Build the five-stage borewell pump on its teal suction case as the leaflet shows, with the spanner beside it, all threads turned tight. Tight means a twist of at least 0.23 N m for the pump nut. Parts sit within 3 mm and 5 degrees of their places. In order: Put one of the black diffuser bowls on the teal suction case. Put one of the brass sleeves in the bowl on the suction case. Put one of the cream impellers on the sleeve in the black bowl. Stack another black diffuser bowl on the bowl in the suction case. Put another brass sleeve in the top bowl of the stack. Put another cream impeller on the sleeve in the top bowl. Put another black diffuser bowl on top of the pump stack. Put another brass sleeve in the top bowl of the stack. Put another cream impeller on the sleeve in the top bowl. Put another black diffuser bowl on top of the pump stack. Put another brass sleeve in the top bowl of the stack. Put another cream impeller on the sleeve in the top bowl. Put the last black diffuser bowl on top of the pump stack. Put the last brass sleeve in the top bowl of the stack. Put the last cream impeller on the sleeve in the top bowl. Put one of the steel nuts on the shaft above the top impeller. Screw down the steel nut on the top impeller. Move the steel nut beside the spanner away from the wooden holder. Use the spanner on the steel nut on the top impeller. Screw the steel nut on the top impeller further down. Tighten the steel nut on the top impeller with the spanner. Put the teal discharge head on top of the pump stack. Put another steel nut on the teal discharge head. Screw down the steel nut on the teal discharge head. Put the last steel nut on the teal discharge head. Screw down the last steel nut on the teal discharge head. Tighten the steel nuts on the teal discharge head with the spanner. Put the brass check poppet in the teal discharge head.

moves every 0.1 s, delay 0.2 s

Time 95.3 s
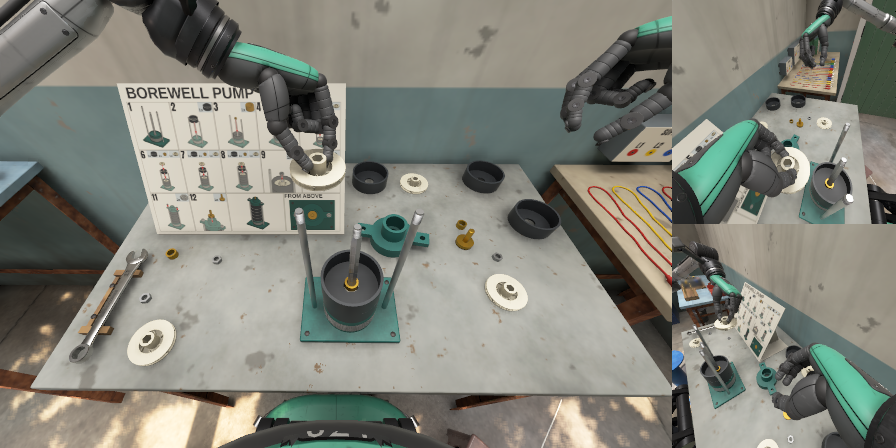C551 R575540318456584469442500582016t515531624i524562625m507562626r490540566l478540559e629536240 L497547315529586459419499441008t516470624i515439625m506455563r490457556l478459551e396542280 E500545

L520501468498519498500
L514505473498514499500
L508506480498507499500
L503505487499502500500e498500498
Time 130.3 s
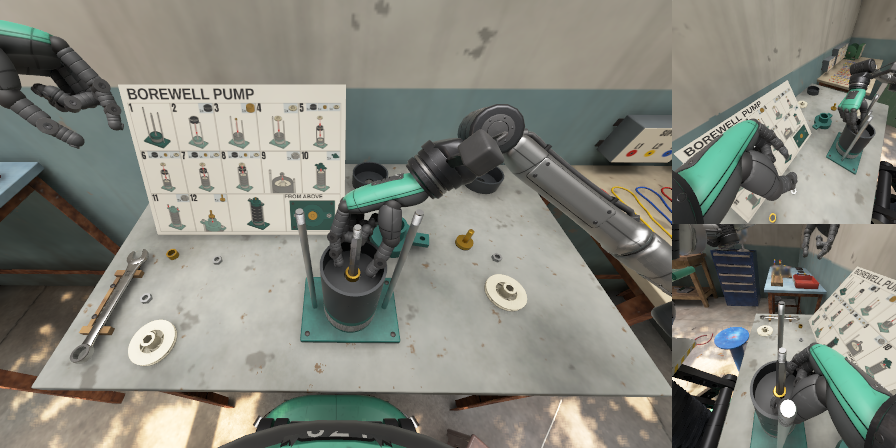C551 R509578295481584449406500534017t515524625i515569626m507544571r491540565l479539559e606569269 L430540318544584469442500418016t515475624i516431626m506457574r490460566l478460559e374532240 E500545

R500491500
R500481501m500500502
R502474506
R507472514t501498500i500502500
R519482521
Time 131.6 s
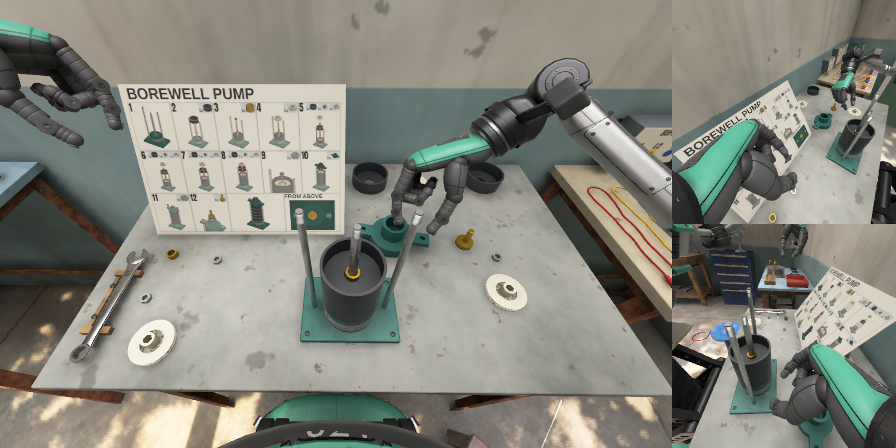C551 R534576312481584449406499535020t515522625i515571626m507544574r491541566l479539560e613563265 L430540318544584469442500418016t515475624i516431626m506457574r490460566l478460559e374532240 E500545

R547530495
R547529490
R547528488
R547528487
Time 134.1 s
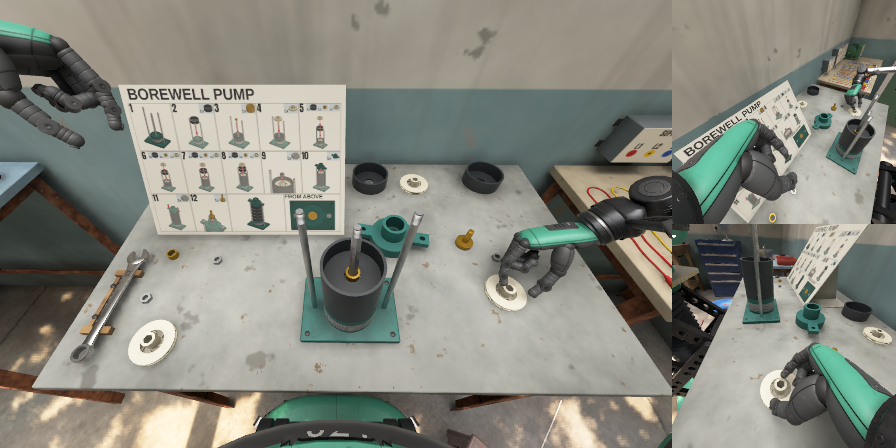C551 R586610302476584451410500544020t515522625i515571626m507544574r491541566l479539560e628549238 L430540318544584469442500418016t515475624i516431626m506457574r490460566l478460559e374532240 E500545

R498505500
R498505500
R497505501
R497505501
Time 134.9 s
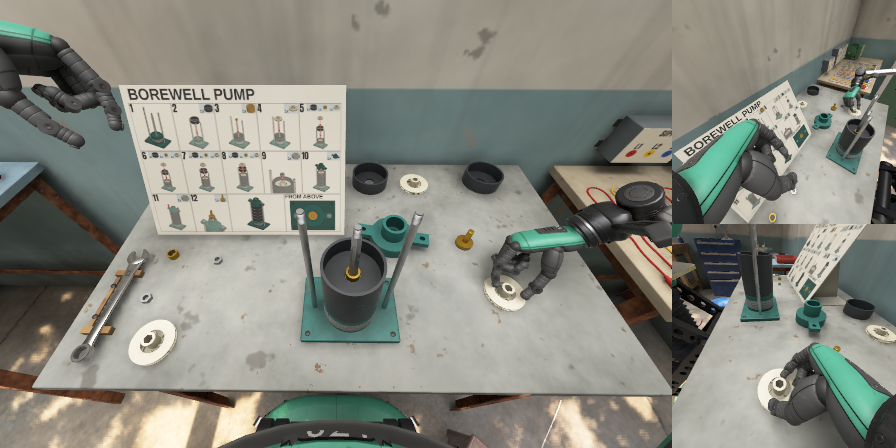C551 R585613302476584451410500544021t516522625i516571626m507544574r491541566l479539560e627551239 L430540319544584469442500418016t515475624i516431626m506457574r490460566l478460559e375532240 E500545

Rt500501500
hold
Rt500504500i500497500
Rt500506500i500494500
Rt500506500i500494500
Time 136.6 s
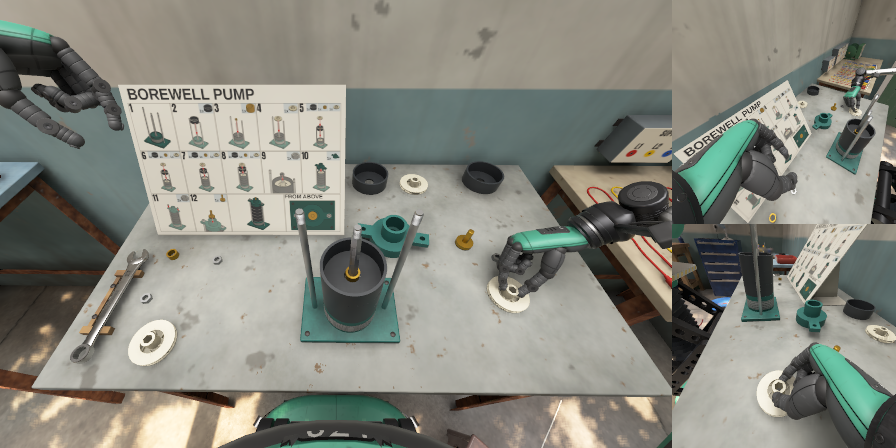C551 R585613302476584451410500544006t515532624i515561626m507544568r490540560l479540555e627551239 L430540318544584469442500418016t515475624i516431626m506457574r490460566l478460559e374532240 E500545

R500499500t503522492m500500497r500501497l500501498
R499491500
R496482501m500500497l500501498
R489470504501498499500
R481461506501497499500m500501498r500501499l500501499
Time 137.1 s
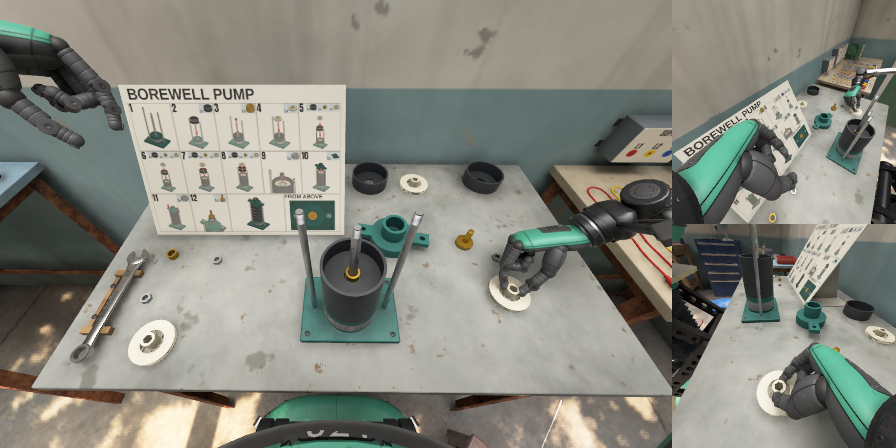C551 R584610302476584451410500544006t515532624i515561626m507544565r490541557l478540553e627550239 L430540318544584469442500418016t515475624i516431626m506457574r490460566l478460559e374532240 E500545

R476454508501497500500
R473451509500496500500
R472449509500496500500
R471449509501496500500
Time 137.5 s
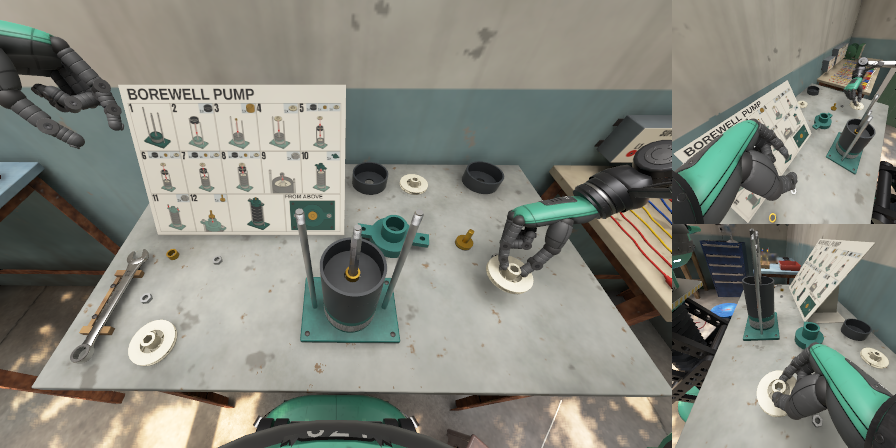C551 R575592305479585451408500539006t515532624i515561626m507545563r490542556l478542551e627549242 L430540319544584469442500418016t515475624i516431626m506457574r490460566l478460559e374532240 E500545

R470450508501496500500
R467451508500496500500
R465453507500496500500
R462455506500496500500
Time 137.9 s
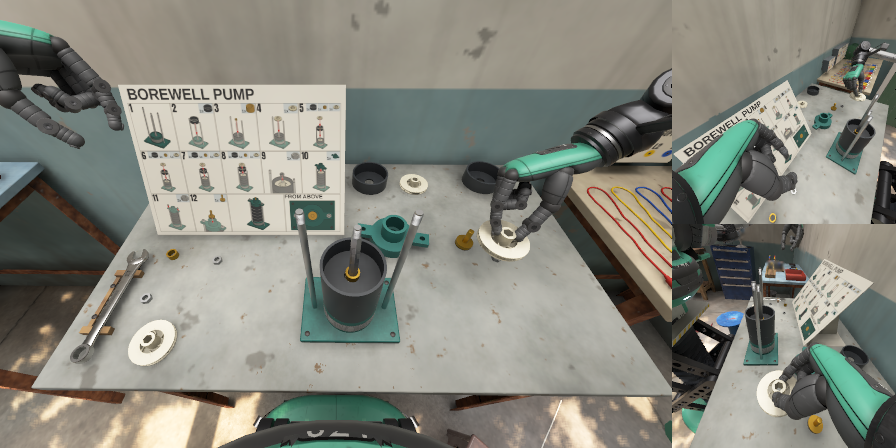C551 R563572309483585451406500534006t515532624i516561626m507545563r490542556l478542551e623553252 L430540319544584469442500418016t515475624i516431626m506457574r490460566l478460559e374532240 E500545

R459458504500496501500e480499538
R456461503500496501500
R454464502500496501500
R451467501500497500500
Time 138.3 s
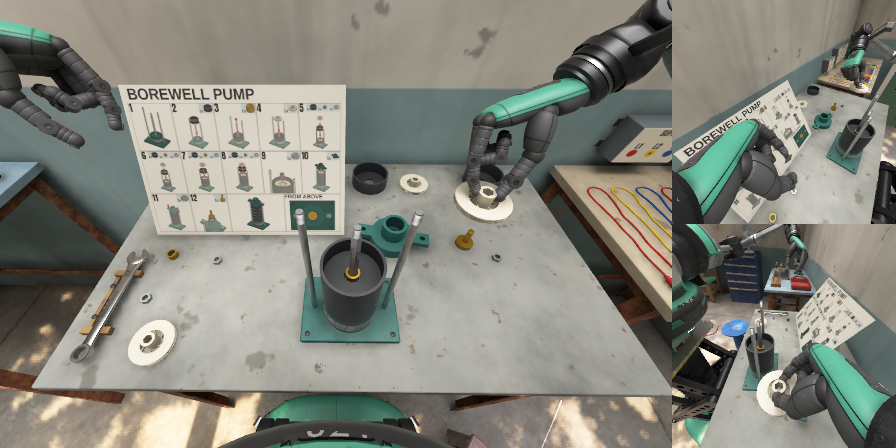C551 R549556311485585450404500529006t515532624i516561626m507545563r490542556l478542551e617554264 L430540318544584469442500418016t515475624i516431626m506457574r490460566l478460559e374532240 E500545

R449471499500497500500
R447475496499496501500
R446482491499493501500
R447491485499490501500
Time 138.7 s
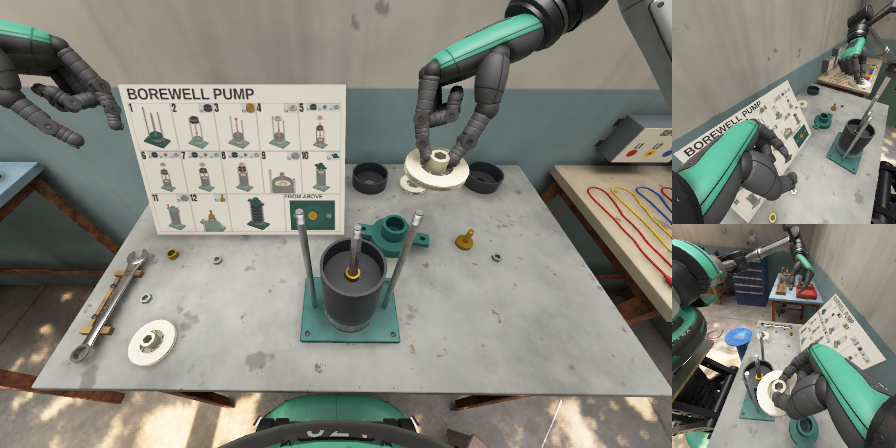C551 R526542311488585449403501523006t515532624i516561626m507545563r490542556l478542551e602551283 L430540318544584469442500418016t515475624i516431626m506457574r490460566l478460559e374532240 E500545

R459508478499488501500
R473522474499487501500
R487524476499490500500
R494516482500494500500
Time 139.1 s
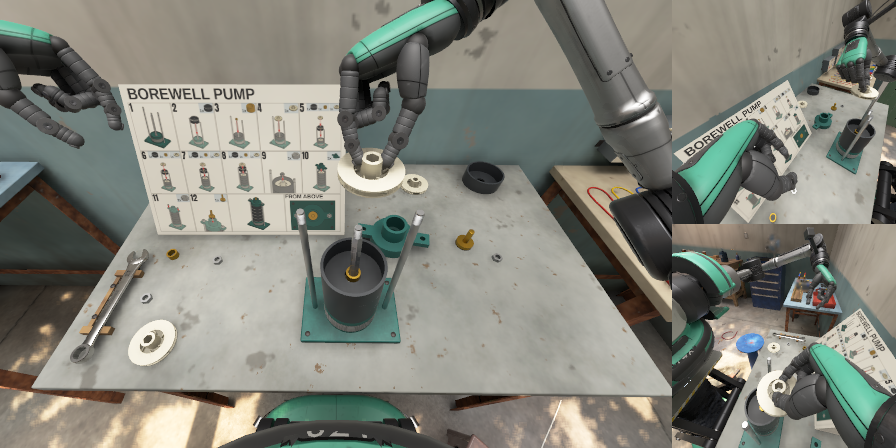C551 R510542304495584446400500509006t515532624i516561626m507545563r490542556l478542551e592551290 L430540318544584469442500418016t515475624i516431626m506457574r490460566l478460559e375532240 E500545

R498509489
R500505494
R500502496
hold
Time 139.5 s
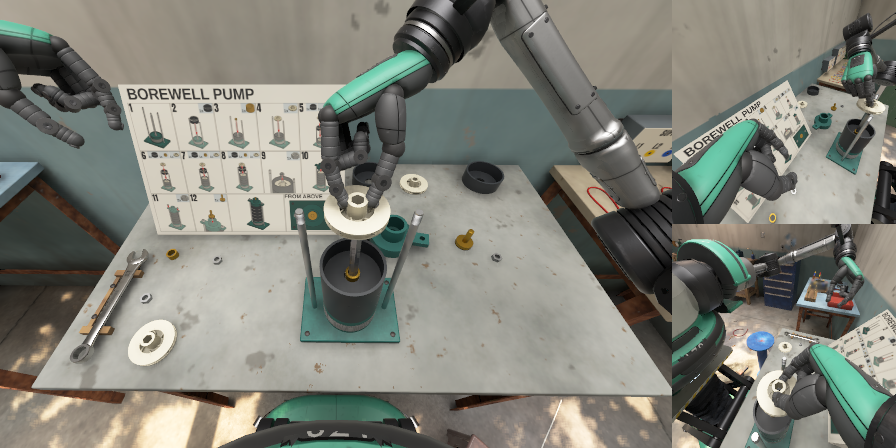C551 R508549297500584446400501501006t515532624i516561626m507545563r490542556l478542551e590556289 L430540318544584469442500418016t515475624i516431626m506457574r490460566l478460559e374532240 E500545

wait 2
R501500499500499500500
R501502497500498500500e502499499
R501503496500498500500e503499499
R501503496500498500500
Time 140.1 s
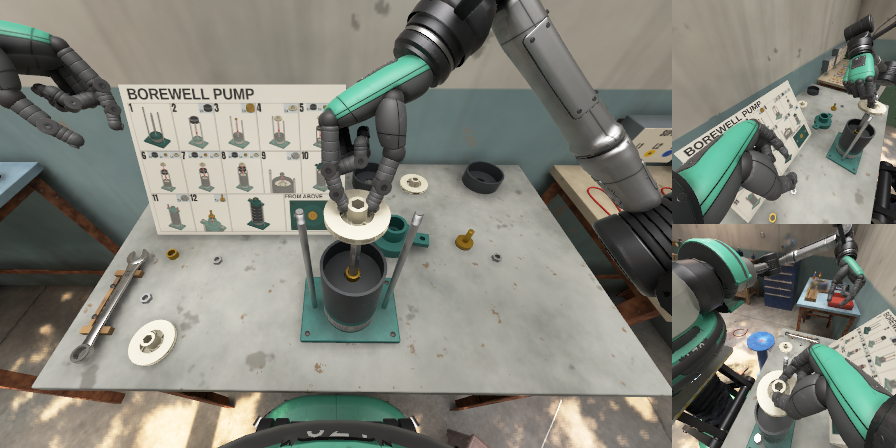C551 R508549297500584446400500501006t515532624i516561626m507545563r490542556l478542551e591556288 L430540318544584469442500418016t515475624i516431626m506457574r490460566l478460559e374532240 E500545

R501504497500498500500
R500504498
R500505499
R500505499t504522492r499501499
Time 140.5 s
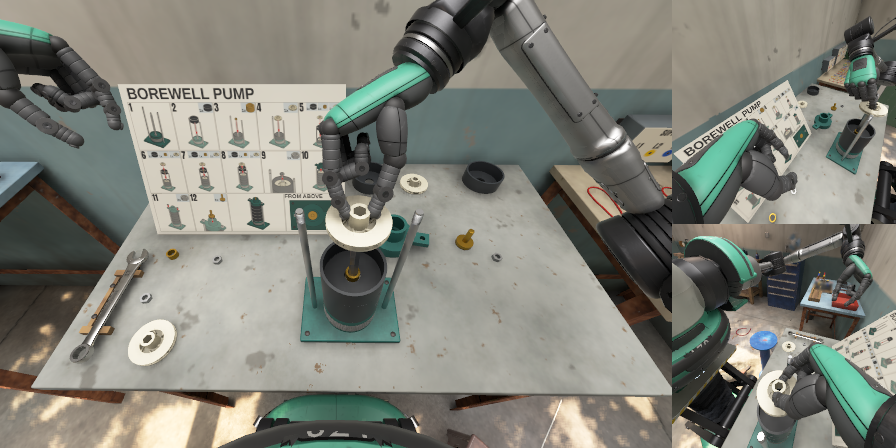C551 R508550295501584446400500498006t515532624i516561626m507545563r490542556l478542551e591557288 L430540318544584469442500418016t515475624i516431626m506457574r490460566l478460559e374532240 E500545

R501505500
R500505500
R500505500
R500505499
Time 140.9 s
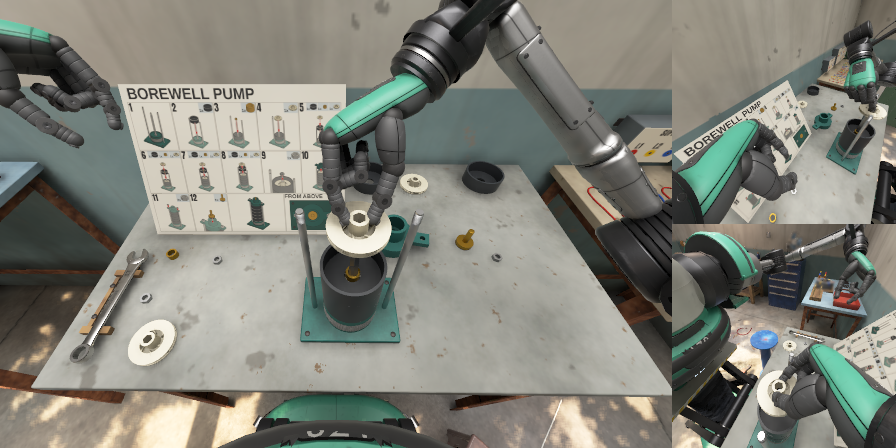C551 R508553295502584446400500498006t516532624i516561626m507545563r490543556l478542551e592558287 L430540318544584469442500418016t515475624i516431626m506457574r490460566l478460559e374532240 E500545

R500505500
R500505500
R500504500
R500502499
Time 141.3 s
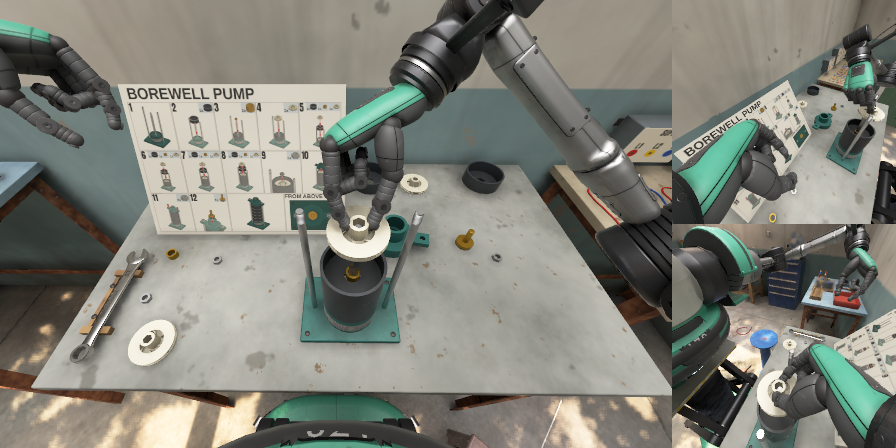C551 R508555295502584446400500498006t516532624i516561626m507545563r490543556l478542551e592559286 L430540318544584469442500418016t515475624i516431626m506457574r490460566l478460559e374532240 E500545

hold
hold
R500507499
R500516500
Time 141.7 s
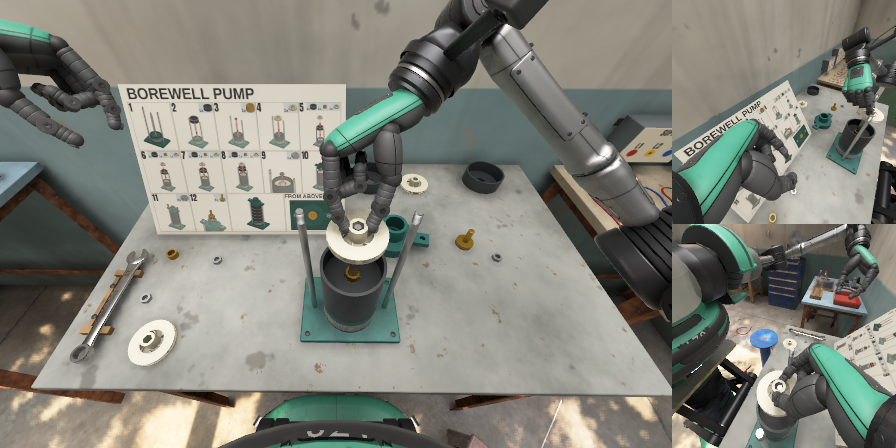C551 R508556295501584446400500498006t516532624i516561626m507545563r490543556l478542551e592559286 L430540318544584469442500418016t515475624i516431626m506457574r490460566l478460559e374532240 E500545

R501524500
R501529499
R500531499
R500531499
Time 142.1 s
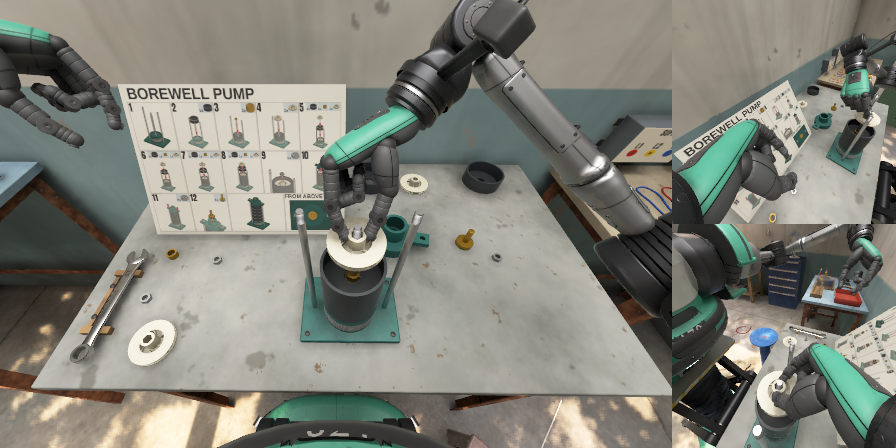C551 R508561295501584446400500498006t516532624i516561626m507545563r490543556l478542551e593562284 L430540318544584469442500418016t515475624i516431626m506457574r490460566l478460559e374532240 E500545

R500526499
R500519499
R500510499500500500500
R500504499
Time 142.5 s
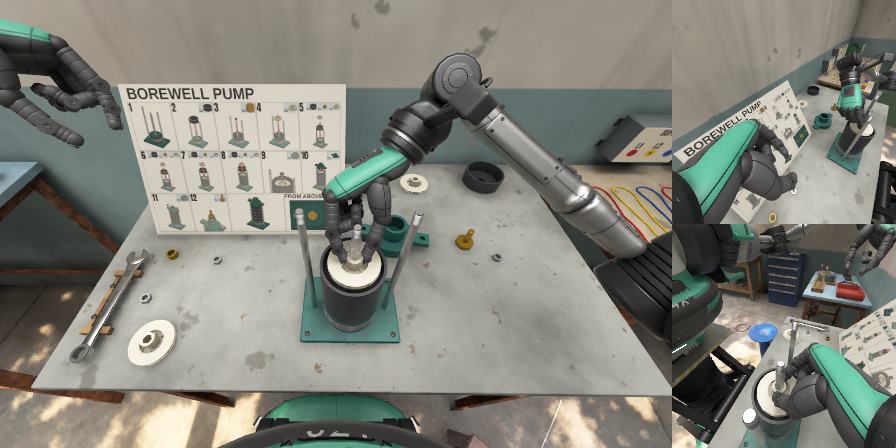C551 R508573295502584446400500498006t515532624i516561626m507545563r490543556l478542551e594567281 L430540318544584469442500418016t515475624i516431626m506457574r490460566l478460559e374532240 E500545

hold
hold
Rt503517495i502484494
Rt501506499i501494499
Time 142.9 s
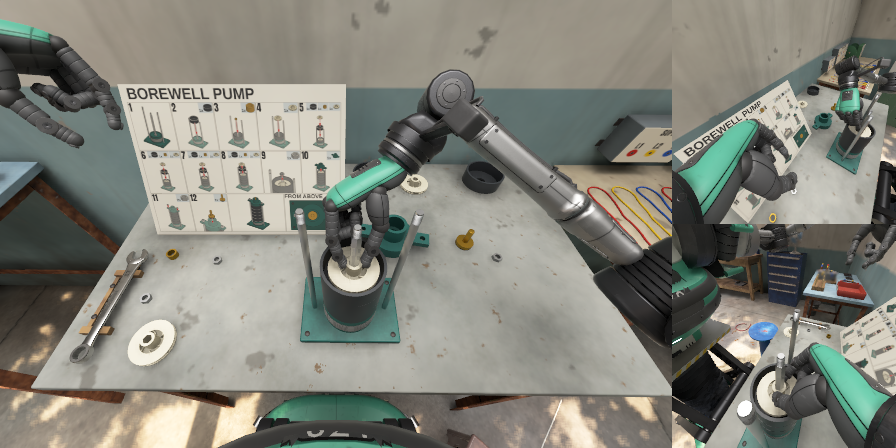C551 R508576295502584446400500498006t515532624i516561626m507545563r490543556l478542551e595568280 L430540318544584469442500418016t515475624i516431626m506457574r490460566l478460559e374532240 E500545

Rt500499500i500501500
Rt500499500i500501500
Rt501499500i500501500
Rt501498500i500502500
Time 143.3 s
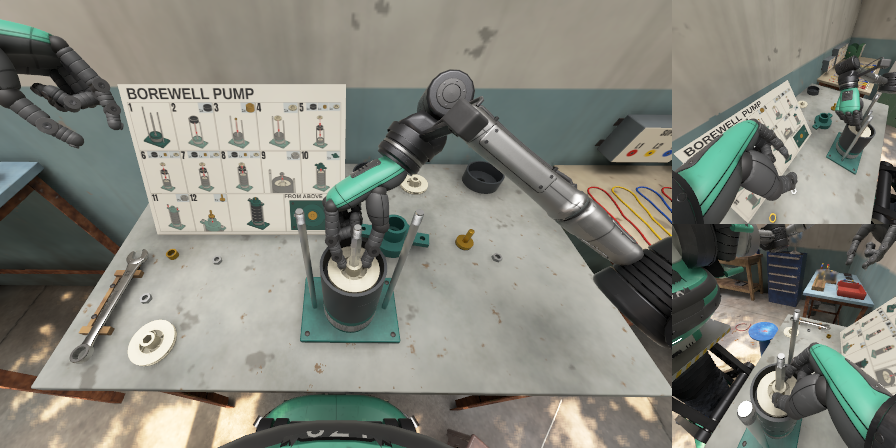C551 R508576295502584446400500498009t515530625i515563626m507545563r490543556l478542551e595568280 L430540318544584469442500418016t515475624i516431626m506457574r490460566l478460559e374532240 E500545

Rt501495499i500506499m500500502r500499501l500499501
Rt500495499m500501504r500499502l500500503
Rt500497500m500499505r500498506l501498505
Rm499500506r500499504l501499503
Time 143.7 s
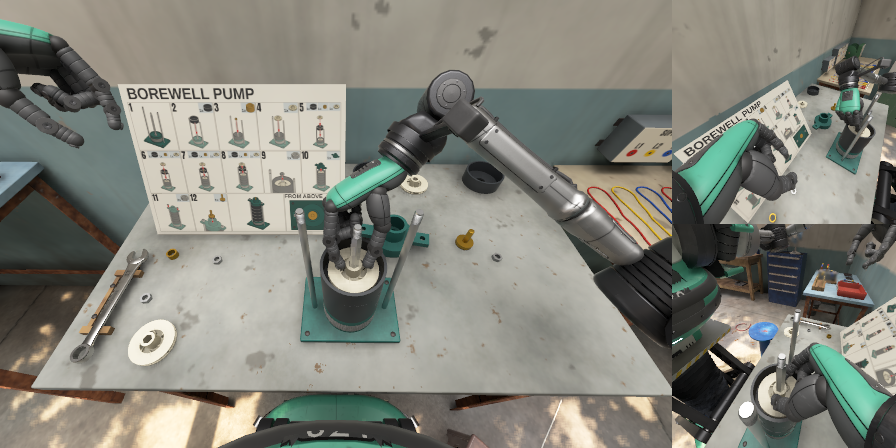C551 R508576295502584446400500498014t516527624i515567625m507545564r490542556l478541552e595568280 L430540318544584469442500418016t515475624i516431626m506457574r490460566l478460559e374532240 E500545

Rm499499505r501498504l501498504
Rr500498503
Rm500500502r500499503
Rm500500502r500500502l500500502
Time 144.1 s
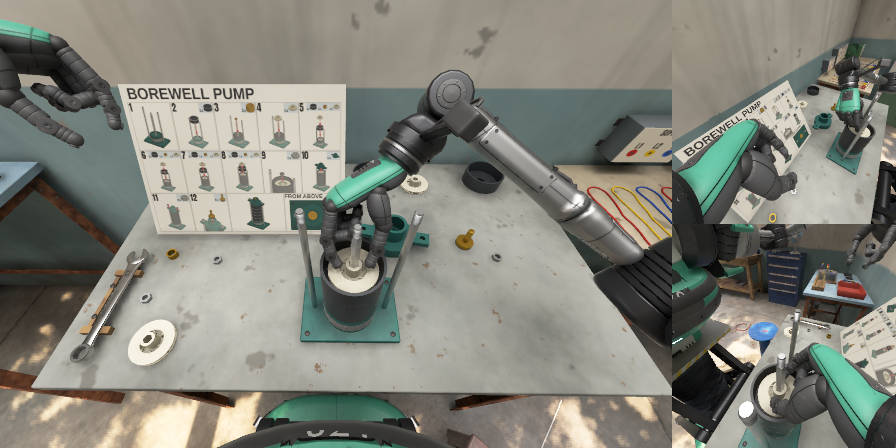C551 R508576295502584446400500498017t515525624i515569625m506545571r490540562l478539557e595568280 L430540318544584469442500418016t515475624i516431626m506457574r490460566l478460559e374532240 E500545

hold
R501499500m500500502r500501501
R501491500r500501501
R500483502m500499501r500501501
R499476509
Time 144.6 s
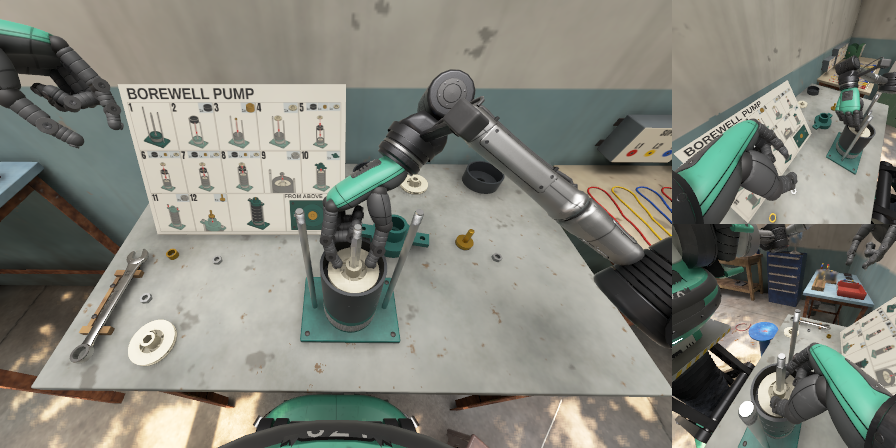C551 R508576295502584446400500498017t515525624i515569625m506544573r490540565l478539559e595568280 L430540318544584469442500418016t515475624i516431626m506457574r490460566l478460559e374532240 E500545

R499474517
R500476517
R500481513
R500489507
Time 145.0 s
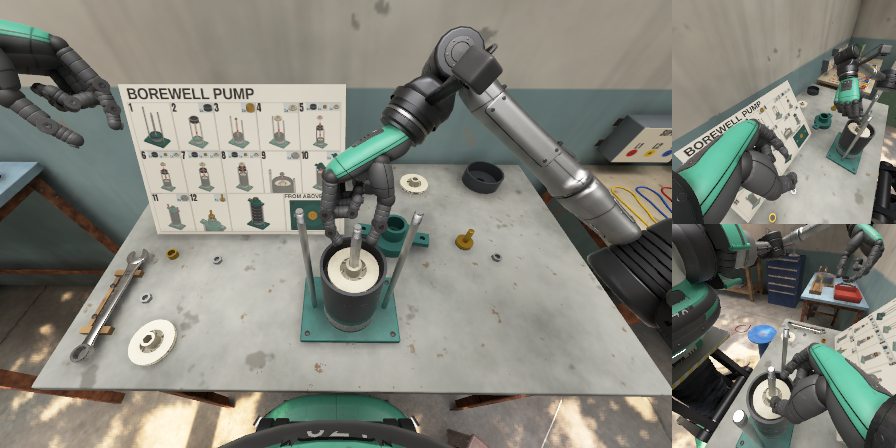C551 R508566300501584446400500498016t515525624i515569625m506543574r490540566l478539559e592564284 L430540318544584469442500418016t515475624i516431626m506457574r490460566l478460559e374532240 E500545

hold
hold
hold
hold
hold
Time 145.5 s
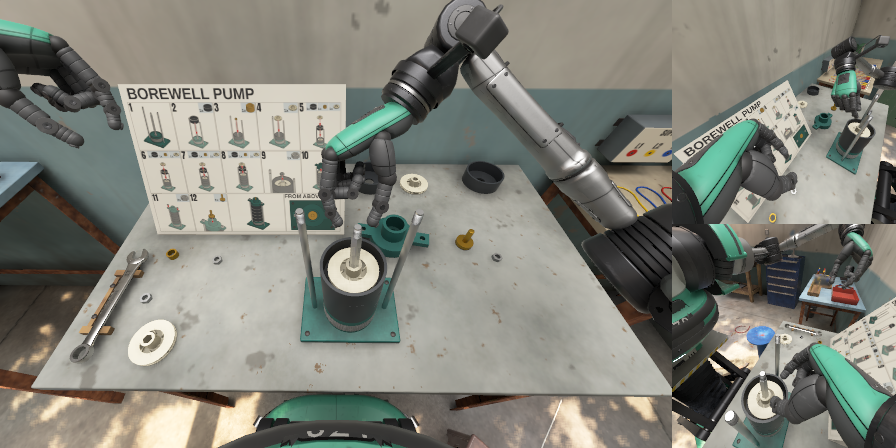C551 R508563302502584446400500498016t515525624i515569625m506543574r490540566l478539559e590561286 L430540318544584469442500418016t515475624i516431626m506457574r490460566l478460559e374532240 E500545

Rt500496501i500505502m500500505
Rt499485502i502516503m499505523
Rt500473501i505527501m498529544
Rt500470498i506528497m499552543
Rt500478496i506519496m501554524
Rt500489497m502535505
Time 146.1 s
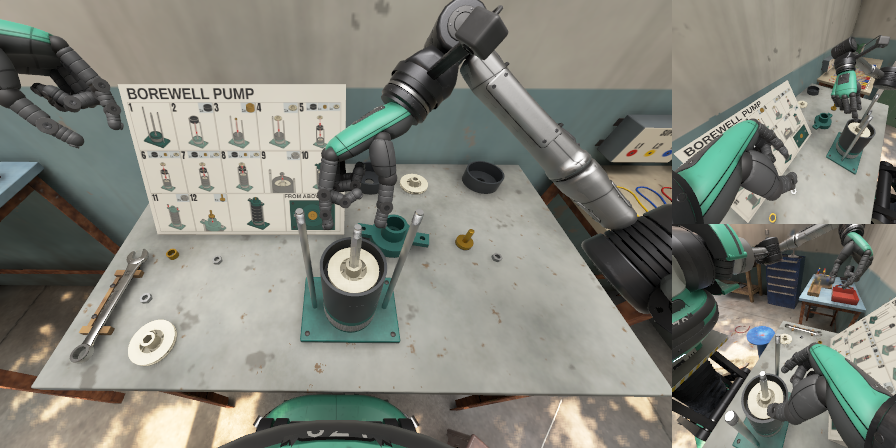C551 R508563302502584446400500498044t515509627i517587628m505550601r490540566l478539559e590561286 L430540318544584469442500418016t515475624i516431626m506457574r490460566l478460559e374532240 E500545

Rm501515500
Rm501505500
hold
Rt500505501i501500500m500499500
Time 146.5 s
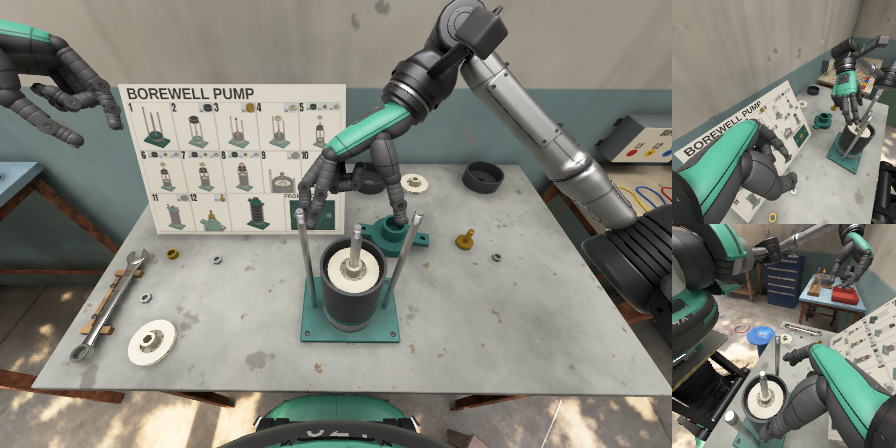C551 R508563302502584446400500498096t515488623i523603625m506605625r490540566l478539559e590561286 L430540318544584469442500418016t515475624i516431626m506457574r490460566l478460559e374532240 E500545

R502501507500503500500t500511501i500494500m500494499
R506503517500508500500t500516501i500489500m500489500
R510505528500514500500t500513500i500490499m500488500
R513507535500518500500t500512500i500490499m500487500e513496493
R514508538500520500500t500513500i500488500m500488500
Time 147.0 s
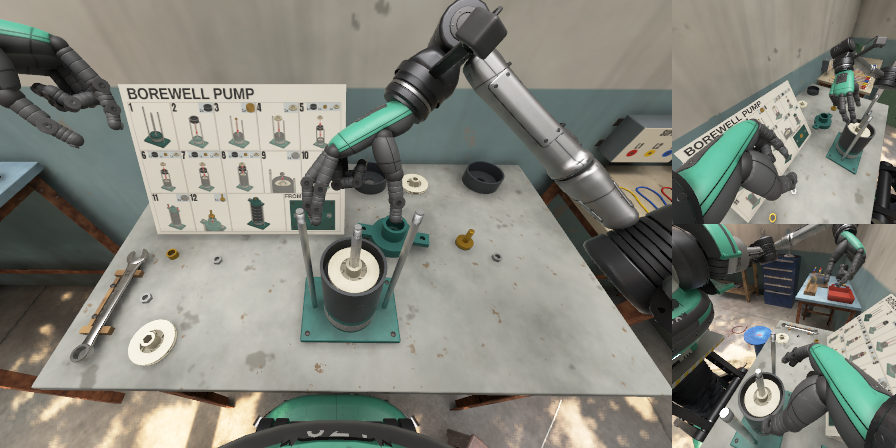C551 R509563305499584446400500502084t515499624i523596626m506600625r490540566l478539559e591561286 L430540318544584469442500418016t515475624i516431626m506457574r490460566l478460559e375532240 E500545

R514508537501521500500t500515500i500487500m500488500
R512508536501521500500t500512500i500487500m500488500
R512506536501520500500t500509500i500488500m500488500
R512507538501520500500t500503500i500491500m500488500
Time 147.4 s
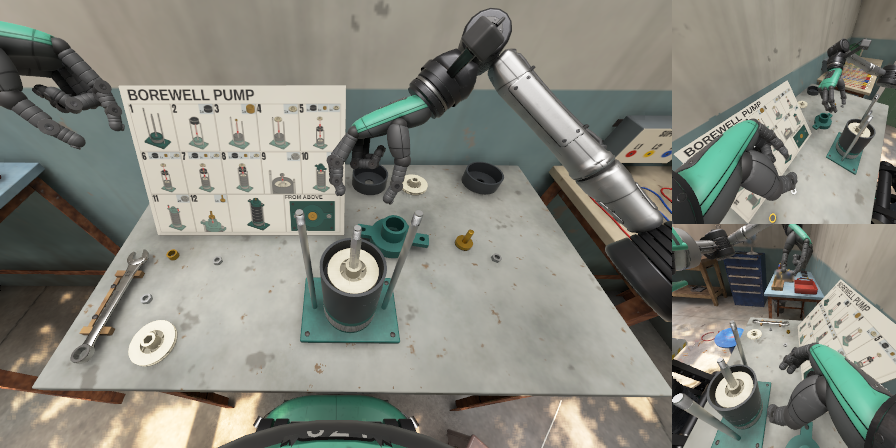C551 R514567320485584448404501529051t515516624i523581625m506584625r490540566l478539559e596561283 L430541319544584469442500418016t515475624i516431626m506457574r490460566l478460559e374532240 E500545

R513508540501520500500t500502500i500496500m500495500
R514508541500520500500t500503500i500498500m500496500
R514508541500520500500t500503499i500499500m500498499
R512508540501521500500t500499500i500501500m500499500
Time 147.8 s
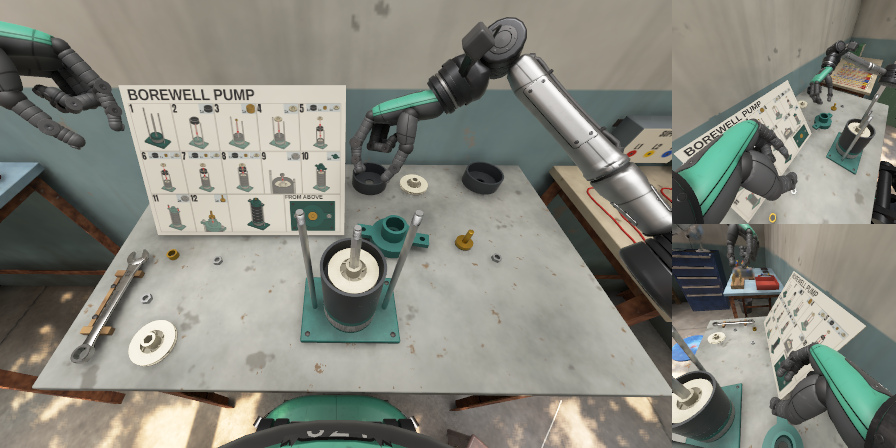C551 R519570338469584456418500558030t515524624i523569625m506570625r490540566l478539559e598560282 L430541319544584469442500418016t515475624i516431626m506457574r490460566l478460559e374532240 E500545

R511508538501521500500t500503500i500499500m500498500
R509510537501520500500t501511498i500495499m500495499r500500498l501501498e500497502
R508513537501520500500t500500501i501500500m500499500r500500499l501500500
R506517535501521500500t500497500i500501500r500500501
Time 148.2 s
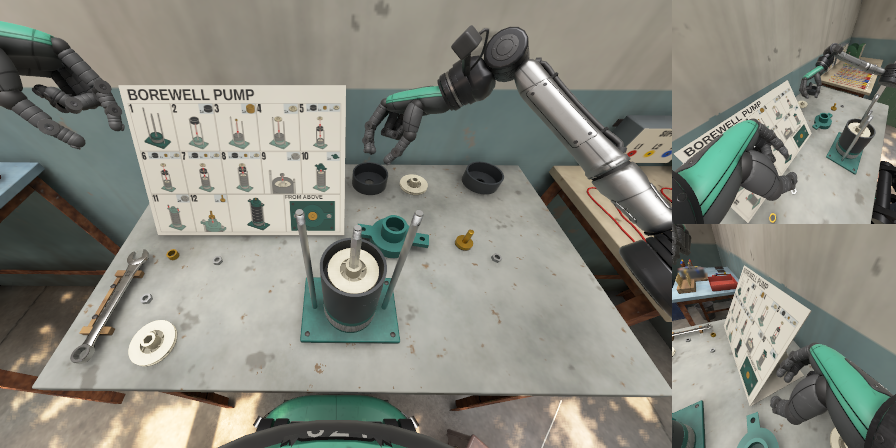C551 R524574355458584466438500579026t515527624i523568625m506567625r490540566l478539559e597560283 L430541319544584469442500418016t515475624i516431626m506457574r490460566l478460559e374532240 E500545

R504521533500521500500t499495501l500500501
R502522529500520500500
R501521526501520500500m500501500
R499522523501521500500
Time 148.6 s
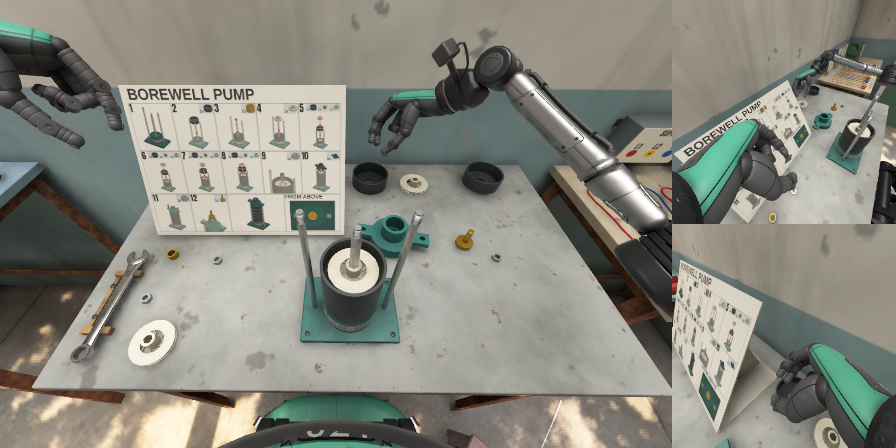C551 R526580368451584478460500592025t515527624i524567625m506567625r490540566l479539559e596560283 L430540319544584469442500418016t515475624i516431626m506457574r490460566l478460559e374532240 E500545

R499524522500521500500
R498526522500521501500
R496528521501520501500
R496525518501518500500
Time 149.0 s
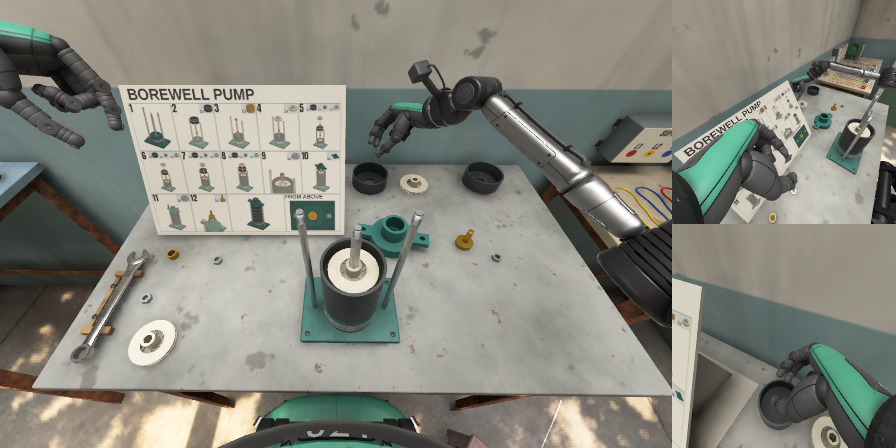C551 R526589379447584493487500599026t515526625i523568625m506567625r490540566l479539560e594563283 L430540319544584469442500418016t515475624i516431626m506457574r490460566l478460559e374532240 E500545

R496520514500514500500
R498513509500509500500
R498508505500505500500
R499503502500503500500
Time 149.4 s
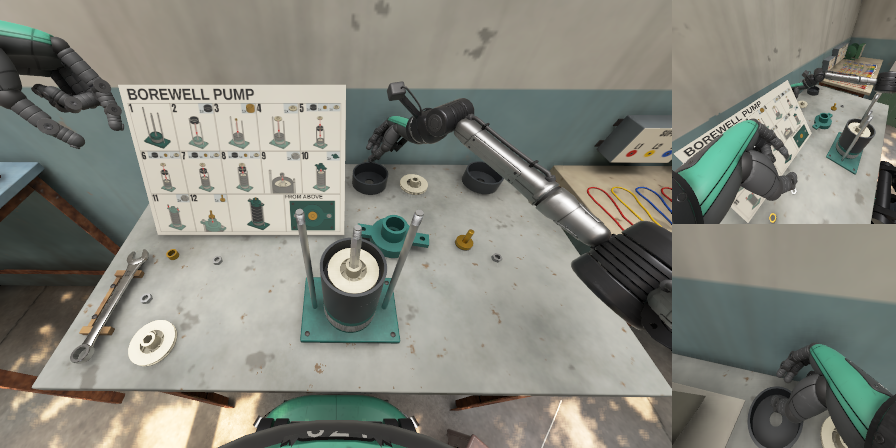C551 R525599387446584506512500599026t515526625i523568625m506568625r490540566l479539560e589566284 L430540319544584469442500418016t515475624i516431626m506457574r490460566l478460559e374532240 E500545

R499501501
hold
hold
hold
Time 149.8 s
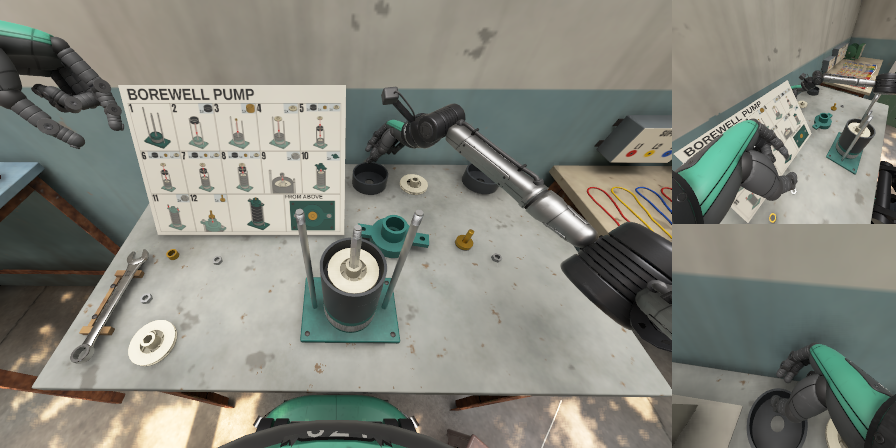C551 R525602388446584509517500599026t515526625i523568625m506568625r490540566l479539560e587567285 L430540319544584469442500418016t515475624i516431626m506457574r490460566l478460559e374532240 E500545

R502507502t500503500i500498500m500497500
R503514505501501500500t501507499i500499500
R503519505t502522493i499491498m500491497r500500498l500500498
R503519504t500503500i500497500m500497500r499500500l500499500
R502518501t499498502i501498501m500497501l500500501
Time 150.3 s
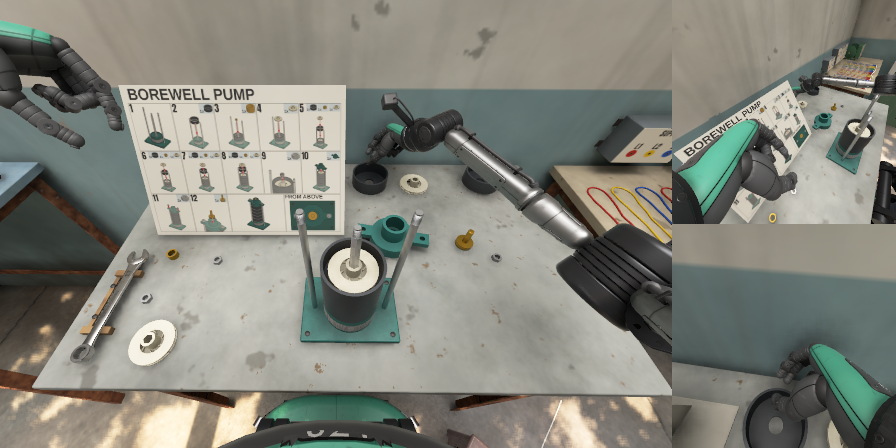C551 R525606390446584510518499598013t516536623i523564625m506563624r490540566l479539559e585569285 L430540319544584469442500418016t515475624i516431626m506457574r490460566l478460559e374532240 E500545

R500515500t499492503i501499501m500498501r500500501
R500509500t500495501i500497501m500496501
Ri500495500m500495500
Ri500495500m500495500
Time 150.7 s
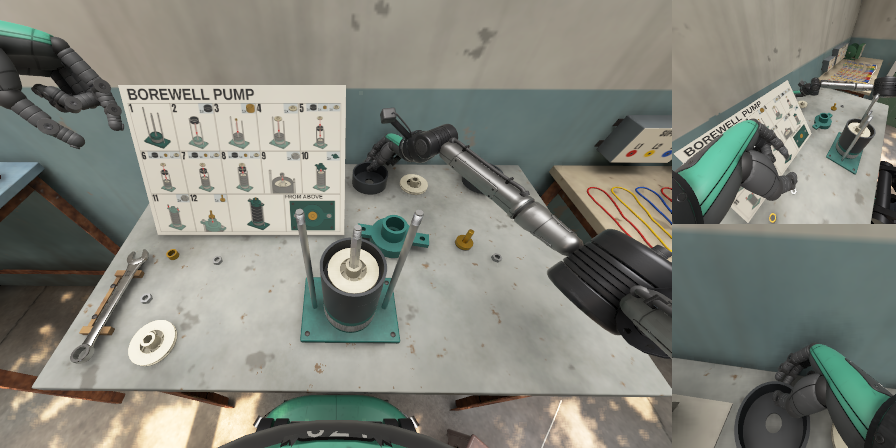C551 R526612390446584510518500598012t515533624i524561625m506560625r490540566l478539560e584570284 L430540319544584469442500418016t515475624i516431626m506457574r490460566l478460559e374532240 E500545

Rt500499500i500494500m500494500
Ri500494500m500495500
Ri500494500m500496500
Rt502518495i498492497m499493496r500500499l500500498
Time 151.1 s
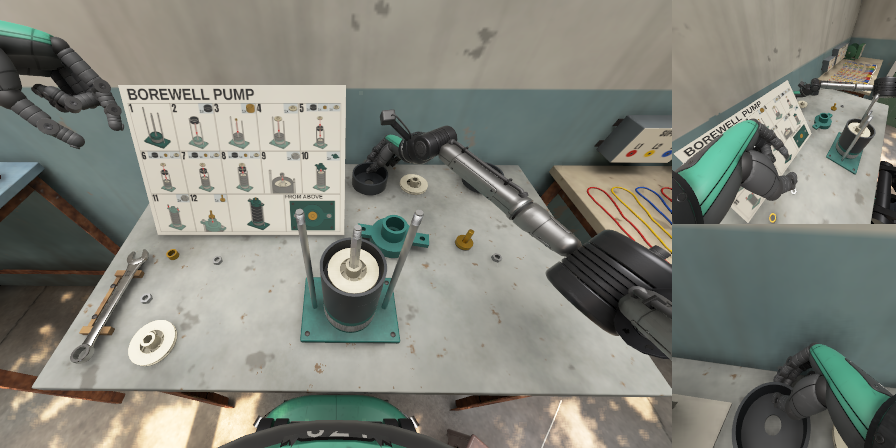C551 R526612391446584510518499598008t515531625i524555626m506553626r490540566l478539560e584570284 L430540319544584469442500418016t515475624i516431626m506457574r490460566l478460559e374532240 E500545

Rt505539482i495483491m498484489r500500497l501500497
Rt508551466i493476484m497476482
Rt508550464i492475484m497475481r500500497l501501497
Rm497474481r500500497
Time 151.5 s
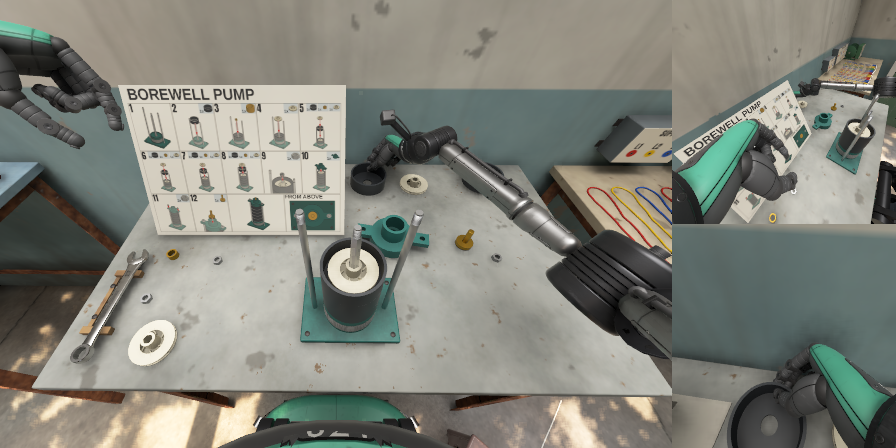C551 R526612390447584510518499598000t516538623i524549624m506549624r490540564l479539557e584570284 L430540319544584469442500418016t515475624i516431626m506457574r490460566l478460559e374532240 E500545

Rr500500497l500500498
Rr500500497l500500498
Ri492474483l500500498
R500495499r500501497l500501498e504495501
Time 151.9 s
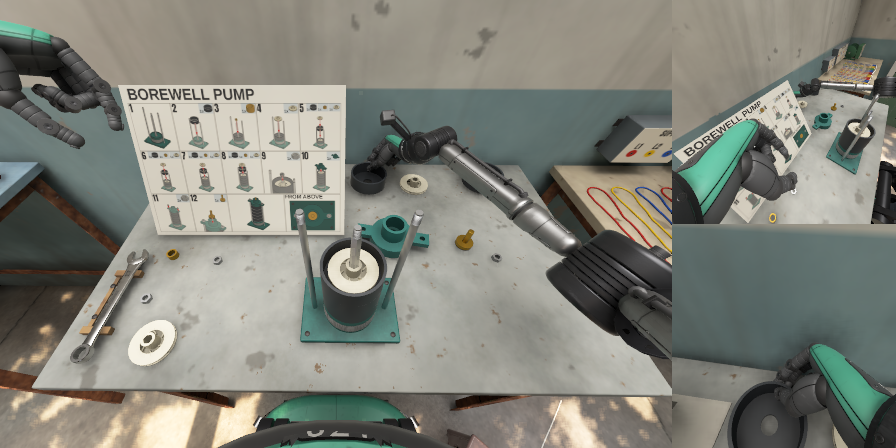C551 R526612390447584510518499598000t515539623i523549624m506549624r490540560l479540554e584570284 L430540319544584469442500418016t515475624i516431626m506457574r490460566l478460559e374532240 E500545

R500487498
R502475494500498499500
R503465488500496498500r500501499l500501498
R506456482500495496500
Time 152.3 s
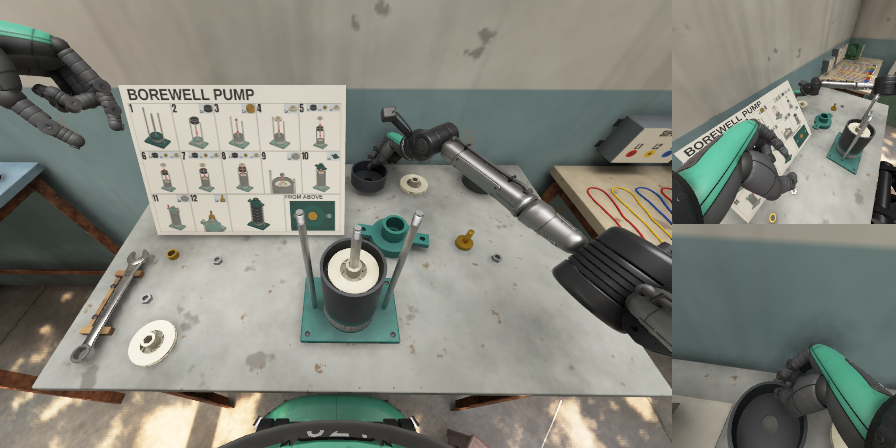C551 R526609390447584510518499598000t515539623i523549624m506549624r490541558l478541553e585569284 L430541319544584469442500418016t515475624i516431626m506457574r490460566l478460559e374532240 E500545

R507451478499494496500
R507448476499494496500r499501499
R507448476499493496500
R506447475499493495500
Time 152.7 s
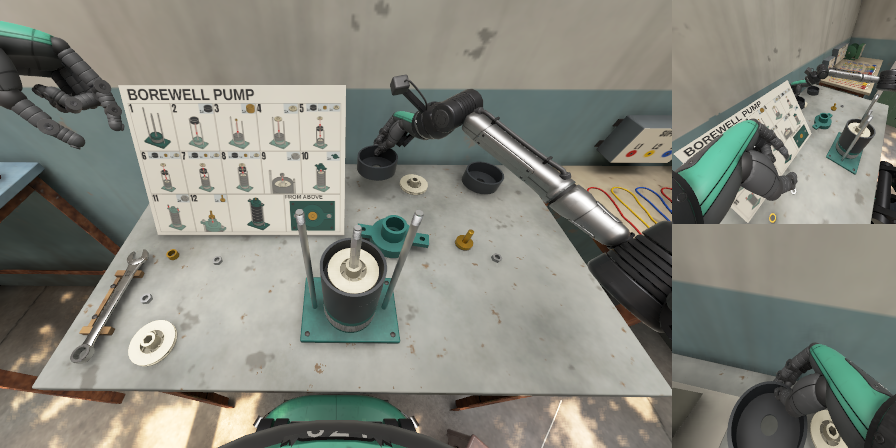C551 R528592383450587507511499599000t515539623i523549624m506549624r490542557l478542551e593565283 L430541319544584469442500418016t515475624i516431626m506457574r490460566l478460559e374532240 E500545

R506448474499493495500e516477499
R504448473500493495500
R502449472499492495500
R499450470499492496500
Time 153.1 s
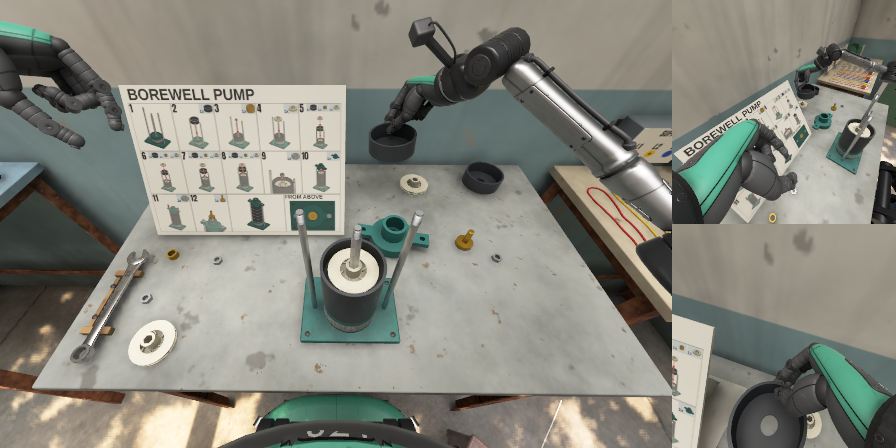C551 R531571372456590502502499600000t515539623i523549624m506549624r490543556l478542551e600557282 L430541319544584468442500418016t515475624i516431626m506457574r490460566l478460559e374532240 E500545

R496452467499492497500
R492455465499491498500
R488458462499490499500
R483462460499490500500
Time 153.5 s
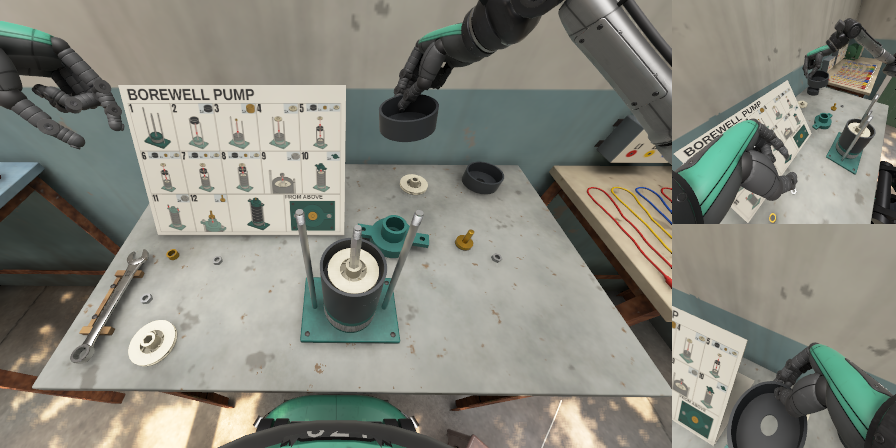C551 R531552360461592498492499600000t515539623i523549624m506549624r490543556l478542551e604549282 L430541319544584469442500418016t515475624i516431626m506457574r490460566l478460559e374532240 E500545

R479467458499490501500e500487503
R475473456499489501500
R473479455499488501500
R471487453499487503500
